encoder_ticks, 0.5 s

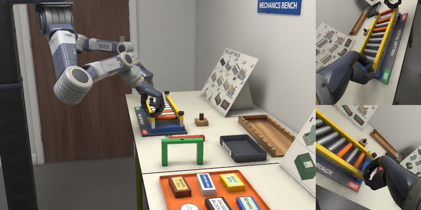R joints 80 52 -112 118 16 -71 59, 420 -233 91, 0 0 -100, 99 -16 0, 15, tips 9 31 124, 25 61 125, 7 63 125, -10 41 57, -22 41 52. L joints 53 60 -97 95 65 -50 -10, 485 110 91, 0 0 -100, -62 79 0, 15, tips 21 -32 124, 24 -62 125, 6 -62 124, -10 -41 57, -22 -41 52. Torso joints 656. Base. Camera 16 -1517 511, 30 91 -28, 95 -32 -2
2963,2640,769,3391,2225,1244,2724,15,9,31,124,25,61,125,7,63,125,-10,41,57,-22,41,52,2650,2729,945,3124,2785,1483,1940,15,21,-32,124,24,-62,125,6,-62,124,-10,-41,57,-22,-41,52,656,0,0,2048

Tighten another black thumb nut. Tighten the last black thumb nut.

2938,2593,786,3390,2168,1154,2793,0,24,61,110,22,49,120,5,47,118,-11,43,56,-21,41,51,2638,2744,954,3090,2888,1476,1794,0,14,-60,112,21,-47,120,6,-52,120,-10,-42,56,-21,-41,51,656,0,0,2048
